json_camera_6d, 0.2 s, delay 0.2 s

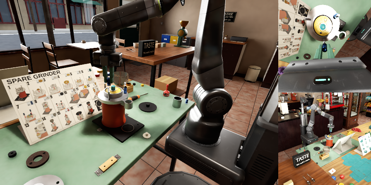R -134 -55 667, -5 90 43, 99 11 -12, 15. Base. Camera 515, 5 -90 -43
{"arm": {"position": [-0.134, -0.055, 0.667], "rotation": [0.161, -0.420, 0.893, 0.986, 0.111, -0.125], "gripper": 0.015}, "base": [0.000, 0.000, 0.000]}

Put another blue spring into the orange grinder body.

{"arm": {"position": [-0.135, -0.050, 0.669], "rotation": [0.161, -0.422, 0.892, 0.986, 0.111, -0.125], "gripper": 0.000}, "base": [0.000, 0.000, 0.000]}
